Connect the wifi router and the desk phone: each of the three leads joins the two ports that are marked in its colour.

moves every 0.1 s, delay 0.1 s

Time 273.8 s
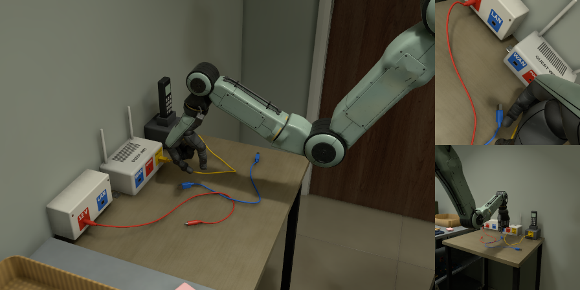C532 R485689522538592495411538523010t519536648i521577650m508553590r487548580e568656499

R504500501503518505500
R504499501503517506500
R504499500502517506500
R504500500502517506500
R504501501502516507500
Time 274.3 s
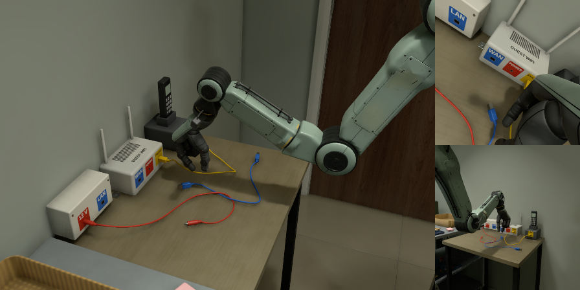C532 R487689522526596488421528554010t519536648i521577650m508553590r487548580e574660495

R504500501502516508500
R505500500501516508500
R505500499501516508500
R504501500501516509500
R504501500501516510500
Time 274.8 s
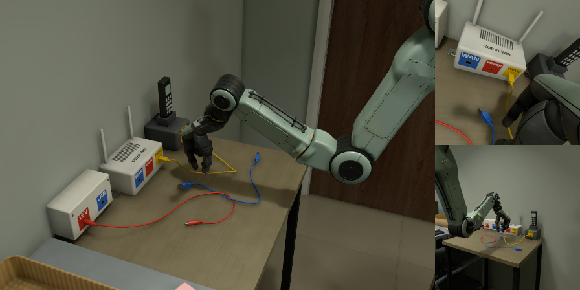C532 R488689522507599486438516577010t519536648i521577650m508553590r487548580e583663491

R505501500501515510500
R505501499501515510500
R505502499500514511500
R504502499500514512500
R504502500500514512500
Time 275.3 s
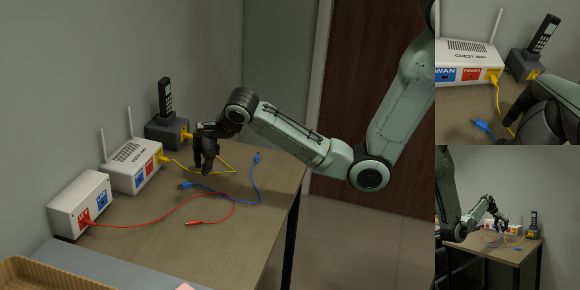C532 R490690522483598488461504592010t519536648i521577650m508553590r487548580e593666488

R505503500500513512500
R505504499499513513500
R504503499499513513500
R504503499499512513500
R504504499499511513500
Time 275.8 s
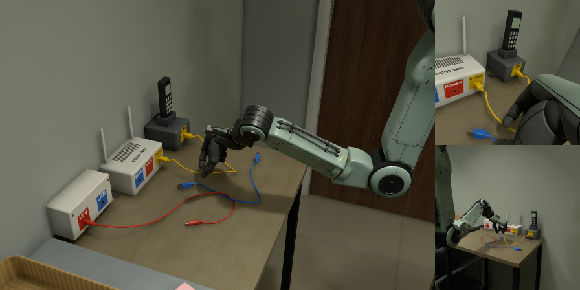C532 R491691522458591495486499599010t519536648i521577650m508553590r487548580e604668485

R505505500499510513500
R504506500499508511500
R504509499499506507500
R503513500499503504500
R502513500
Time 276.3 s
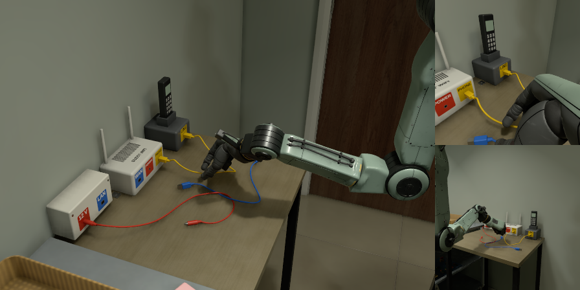C532 R492693522440580502502500600010t519536648i521577650m508553590r487548580e613669484

hold
hold
hold
R498500501500496500500
R497500502500491500500
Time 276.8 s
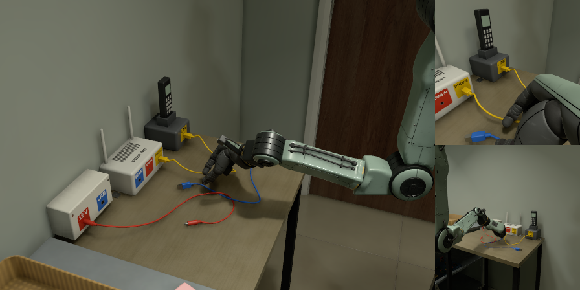C532 R493697522439579502504500600010t519536648i521577650m508553590r487548580e615669484

R495501503500488500500
R493502503500487500500
R490503503500485500500
R488504504500485500500
R485506505500488500500
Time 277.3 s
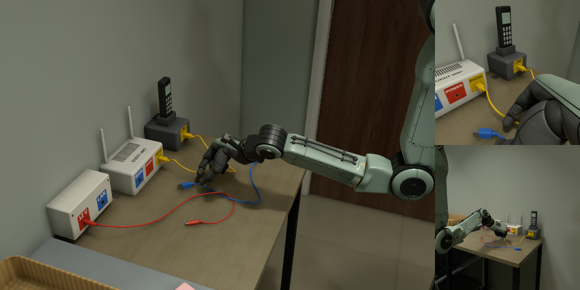C532 R489698523440579488481500598010t519536648i521577650m508553590r487548580e616669484

R483508504500492500500
R485510502
R489512501
R492510500
R496507499
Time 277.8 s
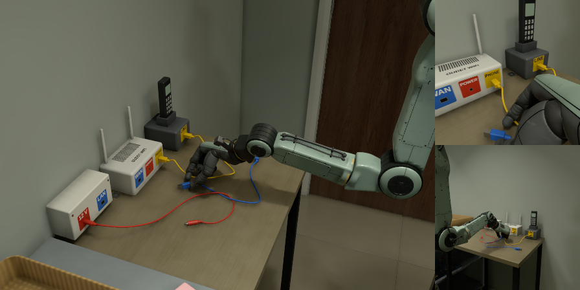C532 R482703524442579480469501595010t519536648i521577650m508553590r487548580e610669485

R499504499
Rt500500501
R500502500
hold
R500502500501500500500t500501500i500497500
Rt499505500i500494500
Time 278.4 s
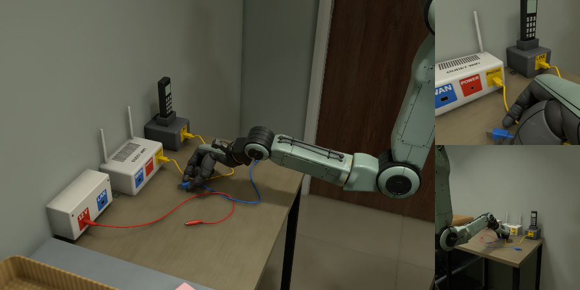C532 R481704524442579480469501595009t520536649i521577650m508553590r487548580e609669485

Rt499506500i500494500
Rt499506500i500493500
Rt499507500i501494500
Rt499507499i501493499
Rt499507498i501493498
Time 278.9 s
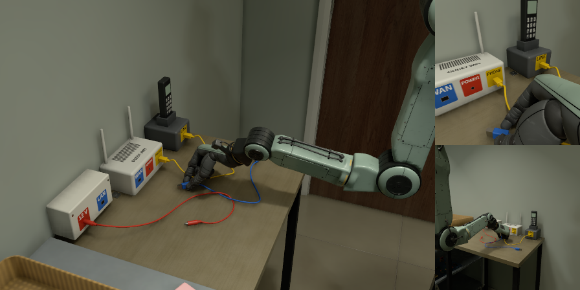C532 R481704524442579481469500595002t521540650i521570651m508553590r487548580e610669485

Rt500516495i503485495m500500497r500500497
Rt501523492i504478492m500499496r500500496
Rt501525491i504477491
Rm500500496r500500496
R500501500m500500496
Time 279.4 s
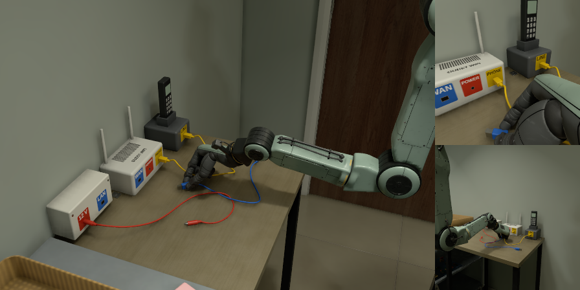C532 R481704524442579481469500595000t521542650i523567651m508552586r487548576e610669485

Rm500500496r500500497
Rm500500496r500501497
R500500500
R500498500m500500496r500501497
R500495500t501521493i502481493r500501497
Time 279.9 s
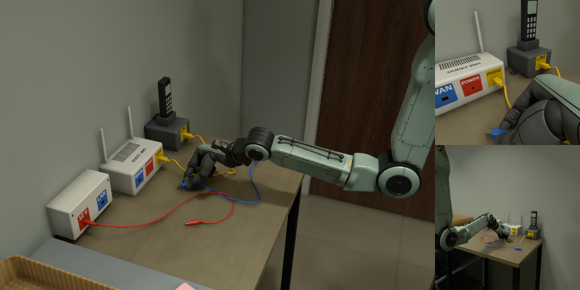C532 R480704524442579481469500595000t521542649i523567651m508552580r487549571e610669485

R500491500t501515495i501487495m500501497
R500488500t502512496i501489496r500501498
R500486500r500502499
R500486500m500501499
R500491500
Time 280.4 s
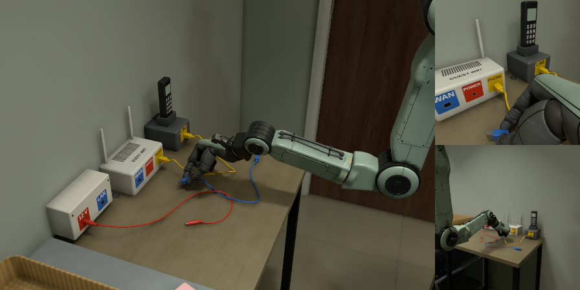C532 R481699524442579481469500595000t519542649i522567651m508553577r487551568e609669485

hold
hold
R498495498498501500500
R496491496495502499500
R494491495492503499500
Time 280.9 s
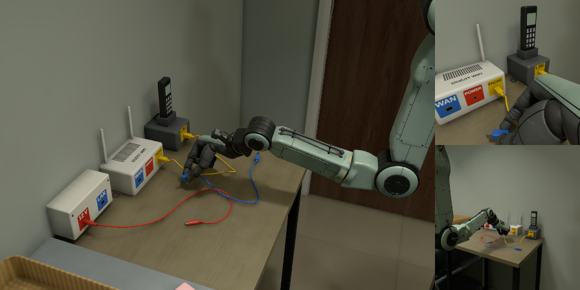C532 R480696523442579481469501595000t519542649i522567651m508554576r487552568e608669486

R494494495489505499500
R494497495486507498500
R493497494485507497500
R492497493485507497500
R491497492484508498500t502514496i502487496
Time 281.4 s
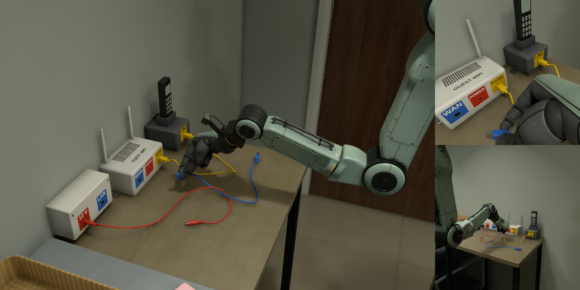C532 R477693520441575470480523595000t519542649i522567651m508554576r487552568e601668488

R491498492484508498500t501513496i501488496
R491499491484507498500
R490499491485507498500t502514496i501487496
R490500491484507497500t503513497i502488496
R489499490484507497500t503514497i502487496
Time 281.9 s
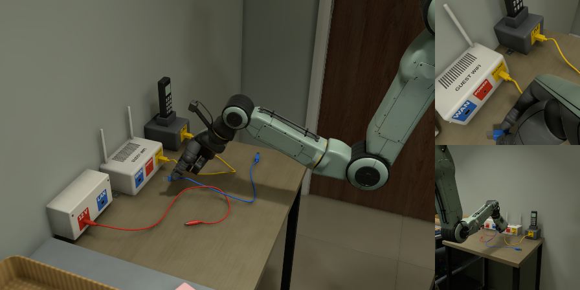C532 R472691515438566457495551586000t518542649i522568651m508554576r487552568e591666490

R488499489485508498500t503514496
R488500489485508498500t502513496i502488496
R489501489484507498500
R489501489484507498500t502513496i502486495
R488501489484507498500i502488496
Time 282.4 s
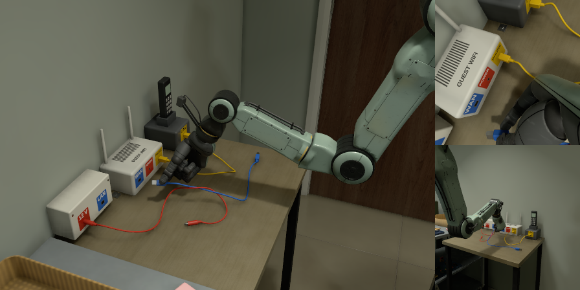C532 R465691508434554448509574567000t518542649i522568651m508554576r487552568e583663493

R488502489484507497500
R488502489485508497500t503514496i502487496
R488502489485508498500
R488502488484507499500t502513496i502488496
R489503489484507498500t502514496i502487495
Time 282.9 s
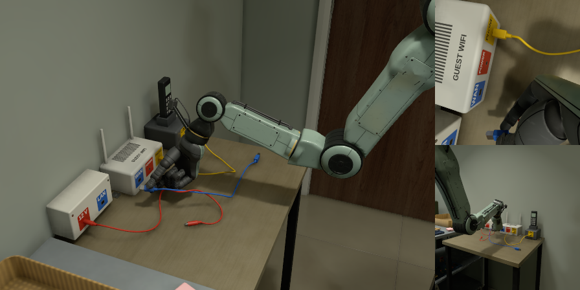C532 R458691502428541444520590539000t518542649i522567651m508554576r487552568e576660495

R489503490485507498500t503516495i503485494
R488503490485508498500t503518494i503483494
R489504490484508498500t502513496i502488496
R489503490485507498500
R488504491486506498500t502515496i502486495
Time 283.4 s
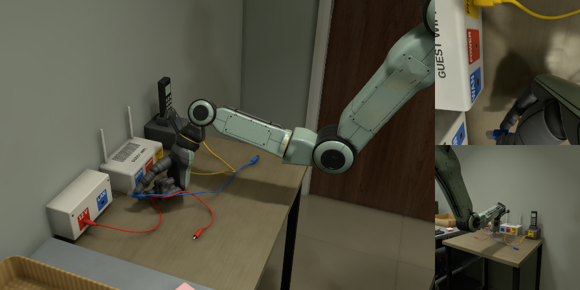C532 R451693496420527445527596507000t518542649i522568651m508554576r487552568e572658497

R484507490490505499500t503513496i502488496
R481509489494503499500t502515496i502486496
R483508492t503517495i503484495
R488508497t503519494i503482493
R494505500500500500500t503521493i503479492
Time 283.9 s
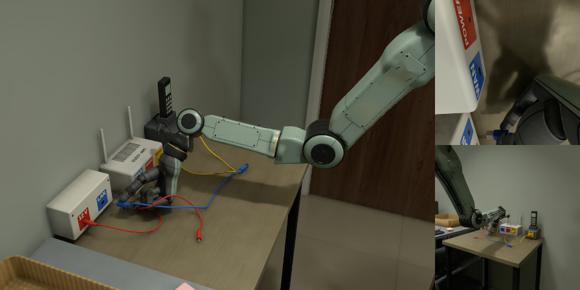C532 R442696491417520448529595489000t518542649i522568651m508554576r487552568e565655497

Rt503519494i502482493
Rt503513496i502488496r500500499
hold
R500500500500501500500
R496499502499504499500
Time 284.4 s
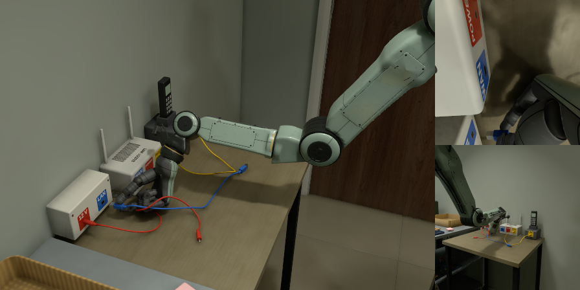C532 R440697491417520448529595489000t518542649i522567651m508554576r487552567e564654498

R493499503498506498500
R491499503499504498500
R492500503
R493500503
R495500503
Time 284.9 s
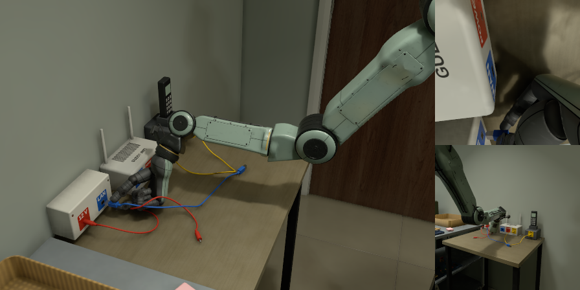C532 R436697492414521453531594486000t518542649i522567651m508554576r487552567e561652498

R496500502
R497500501
R497500501
R497499501500501500500t503515496i502485495
R496500502t503517495i502483494r500500501
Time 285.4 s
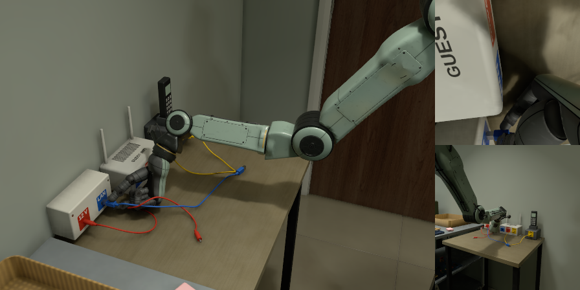C532 R435697493414521453531594486000t517543649i522568651m508554576r487552567e559650499

R496501502501500500500t504519494i503481493
R495500502t505521493i504479492
R495500501502500499500t506522492i504477491
R495500501t506523492i503476490
R496500502502500500500
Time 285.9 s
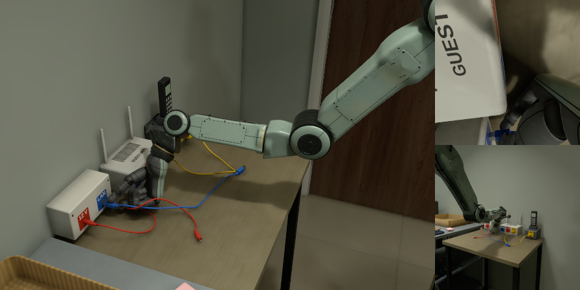C532 R434698493415523453532594488000t515544648i521568651m508554576r487552568e558650499

R496500502501500500500
hold
hold
hold
hold
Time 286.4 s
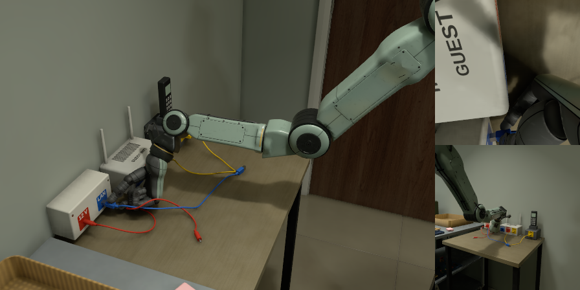C532 R434698494415523453532594489000t514545648i522568651m508554576r487552568e557649499

R496498500499501501500
hold
R496498500499500501500
R495498500499500501500
hold
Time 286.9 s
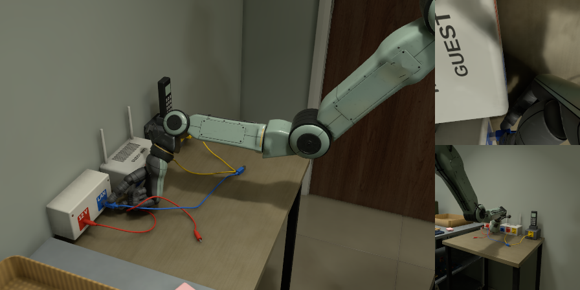C532 R434698494415522453532594487000t514545648i522569651m508554576r487552568e557649499

hold
R495498501497500500500
R495498500494500500500
R495498500494501500500
R496498501494501500500
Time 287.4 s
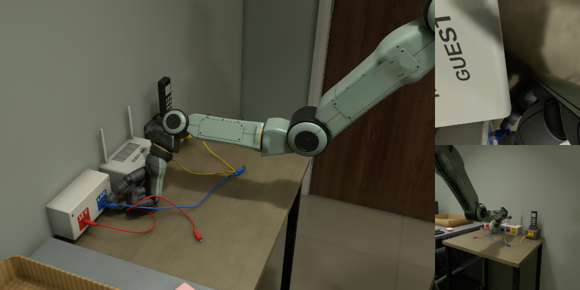C532 R433698493415520452532593481000t515545648i522569651m508554576r487552568e556648500

R498498501494500499500
R498498501495500499500
R498499501497500500500
hold
hold
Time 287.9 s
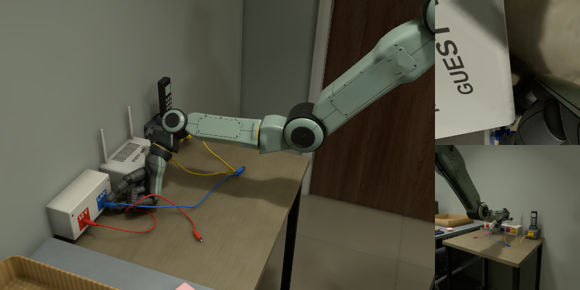C532 R433698494415517450533591474000t515545648i522568651m508554576r487552568e554647502

R497499500
Rt508532487i506466484m500500501
R496499500t510539481i508459478
R494499501t510540481i508458477
R493498501m500500499
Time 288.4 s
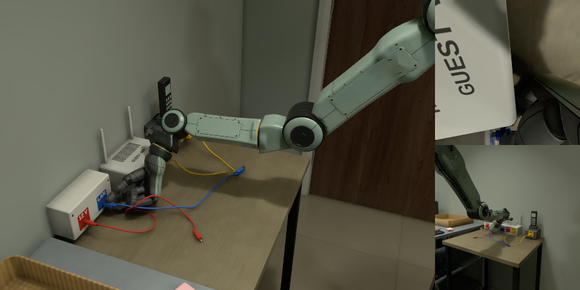C532 R432698494415517450533591474000t514546648i522568651m508554576r487552568e554646502

R493497500
R492497500
R491497500
R490496499
R488496499
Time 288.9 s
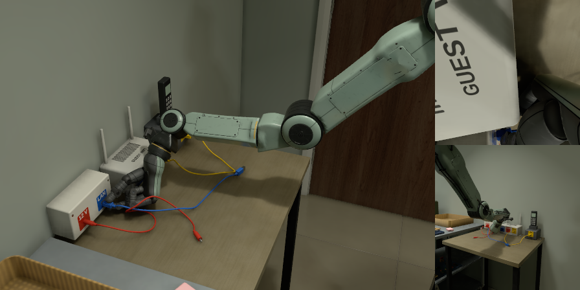C532 R432698494415517451534590474000t513547648i522569651m508554576r487552568e553645502

R488496500
R488496500
hold
hold
R492495500
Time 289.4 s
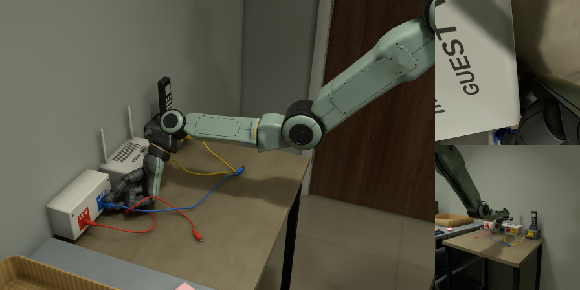C532 R431698494414517452533591473000t513547648i522569651m508554576r487552568e553645502

R495495501
R496495501
hold
hold
R493495501
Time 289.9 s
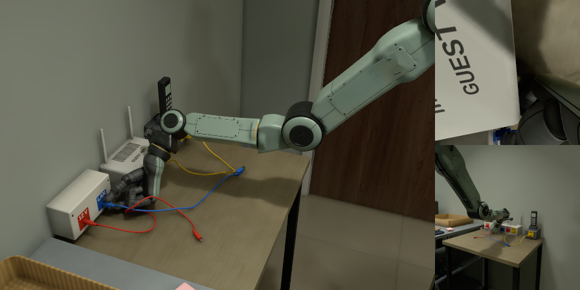C532 R431698494414517452533591473000t513547648i522569651m508554576r487552568e553646502

R492495501
R491495501
R489494501
R488494501
R487494501
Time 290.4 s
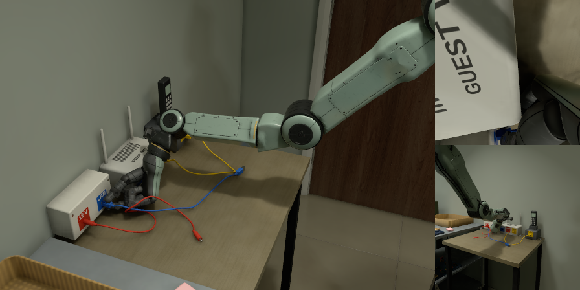C532 R431698494414517452533590473000t513547648i522569651m508554576r487552568e553645502

R486494501
R486494501
hold
hold
R491495501t511533485i507461480m500500501r500499501
R496495501t509516493i503478490m500500502r500498505
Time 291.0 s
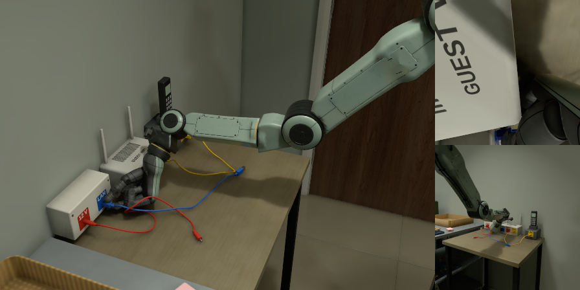C532 R431698494413517453532591473000t512548647i522569651m508554576r487552568e553645502

R498496501t507496500i499499498m500499507r500499507
R500497500t506489501i499507499m500499512r500498510
R501496501t507488501i499509499r500498508
R501497502t506489501i499508499r500498506
R503498503t505491501i500504500m499500502r500499502
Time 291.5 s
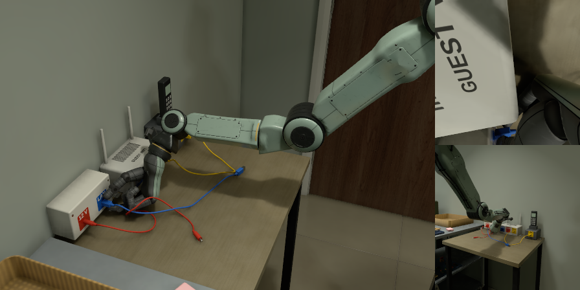C532 R432697494414516452532591473007t518539648i521576650m508553588r487548579e554646502

R506498504i500500501m499500502
R510497505t504494501
R514496506i500498500
R517493504t499502500
R518489502t497504500
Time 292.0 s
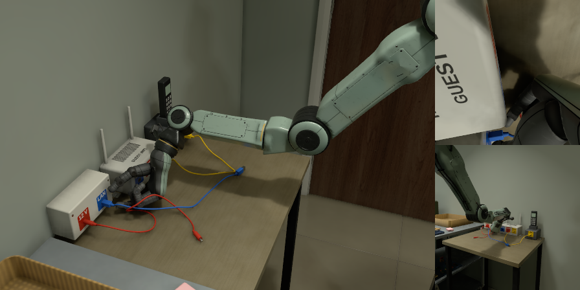C532 R437696497415517451533591474015t523530649i521577650m508553590r487548580e558649502

R517489500t497505500
R516490501
R518490505501499501500
R521490508503497501500
R519492510506493501500
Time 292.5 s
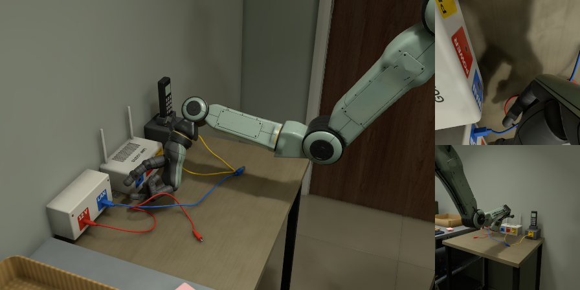C532 R447690498415517450533591476010t520536649i521577650m508553590r487548580e567655501

R515495510510489502500
R512497510512488502500
R511497509512488502500
R511497508513487502500
R511497508513487501500
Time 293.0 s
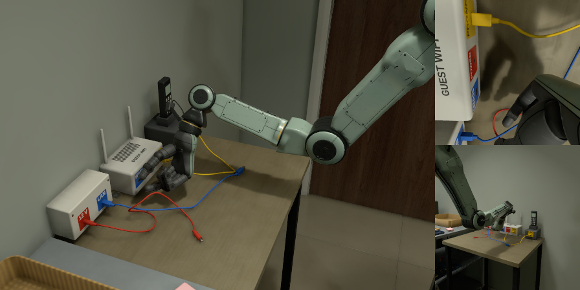C532 R456688503426526438532595501010t520536649i521577650m508553590r487548580e570656502

R511497508513488501500
R511497508513488501500
R512497509512487500500
R512497509512487500500
R512497509513487500500
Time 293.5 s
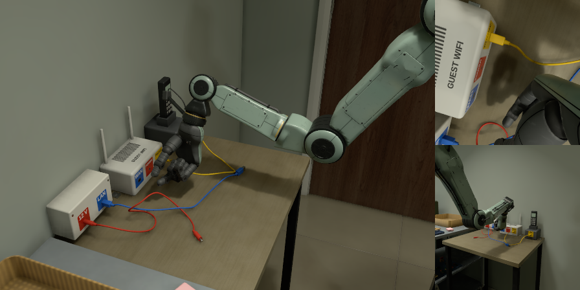C532 R463687507442541430527591531010t520536649i521577650m508553590r487548580e569656503

R513498508513487500500
R513498508512487500500
R513498508512487500500
R513498509512487499500
R513498509512487499500
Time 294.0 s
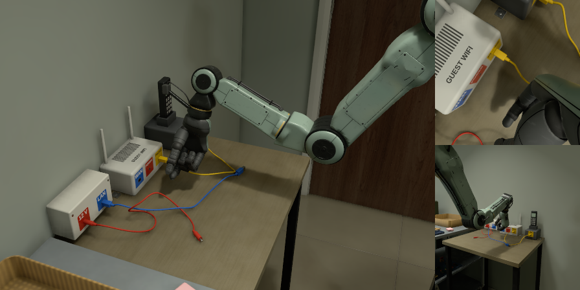C532 R471686512460558430515580558010t520536649i521577650m508553590r487548580e569656503

R513498509513487499500
R514499508513487499500
R514499508512487498500
R514499509512487498500
R514499509512487498500
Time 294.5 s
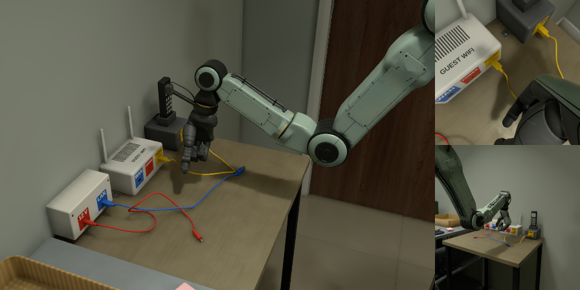C532 R479686517477574436502566575010t520536649i521577650m508553590r487548580e570657501

R514499508512486498500
R514499508512486498500
R515500508512487497500
R514500508512488497500
R514500508512487497500
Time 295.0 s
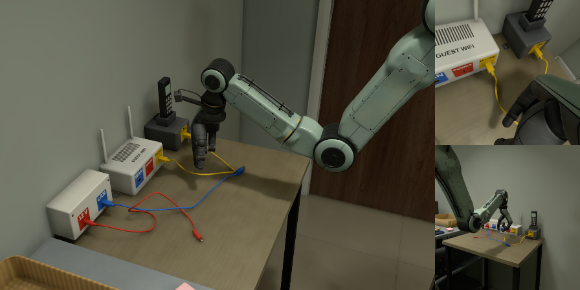C532 R488686523496588453481545587010t520536649i521577650m508553590r487548580e574659499

R514501507512487496500
R514501507512487496500
R513501507512487497500
R514501507512487496500
R514501507512487496500
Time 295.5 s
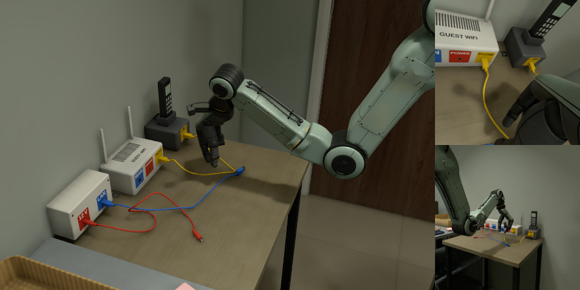C532 R497687528511596476461527588010t520536649i521577650m508553590r487548580e579662495

R514502507512488496500
R513503506512488495500
R513503506512488495500
R512503506512487495500
R512503505512487494500
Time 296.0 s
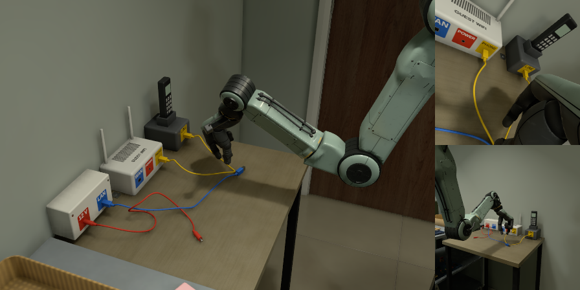C532 R505688533522597503442511581010t520536649i521577650m508553590r487548580e587665491

R512504505512488494500
R512504505512489495500
R512505505512489494500
R513506506511489494500
R515508508509491496500
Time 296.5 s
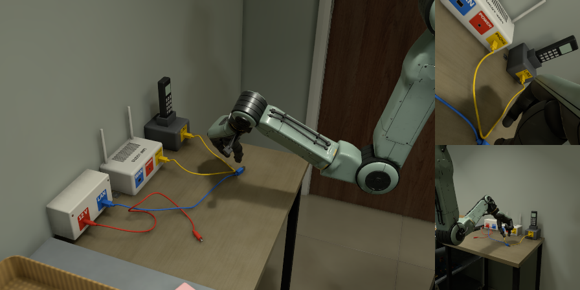C532 R512690537530590530426502567010t520536649i521577650m508553590r487548580e597667487

R516510509506494497500
R513512507503497498500
R508512505
R503508503
hold
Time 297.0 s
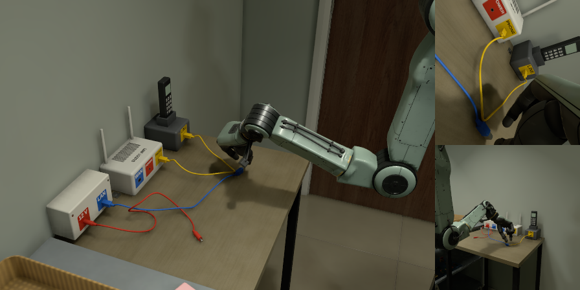C532 R518695541531587540421500561010t520536649i521577650m508553590r487548580e607669486

hold
hold
R498506497500502500500
R495512495500503500500
R495515495
R497515497
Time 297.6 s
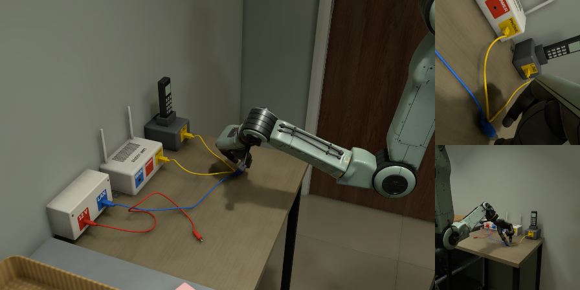C532 R517698541531587539422500562010t520536649i521577650m508553590r487548580e606669486

R499512498
R500508499
hold
hold
hold
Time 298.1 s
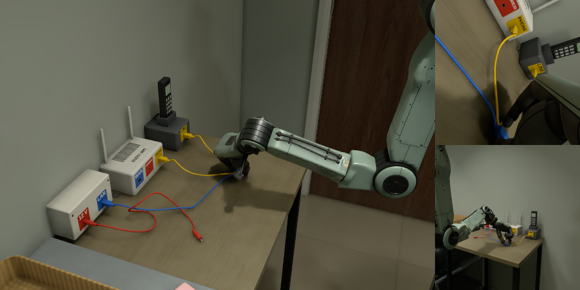C532 R516703539531587539422500563010t520536649i521577650m508553590r487548580e607669485

Rt500502500i500499500
Rt500505500i501496500
Rt500505500
Rt500505500i501495500
Rt500505500i501494500
R501503500t500505500i501493500
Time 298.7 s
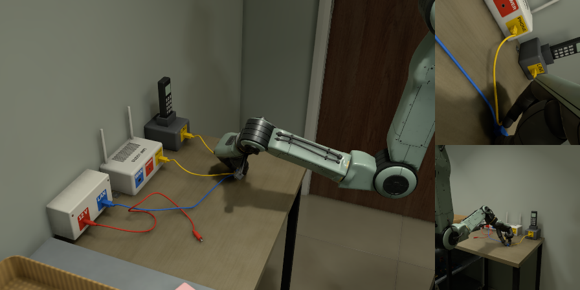C532 R516703539531587539422499563005t520541649i521576651m508553590r487548580e607669485

Rt500505500i500497499
Rt500501500i501495499
Rt501507498i502488497m500500498r500501498
Rt501514495i503480494m500499496r500500496
Rt502520492i504474491
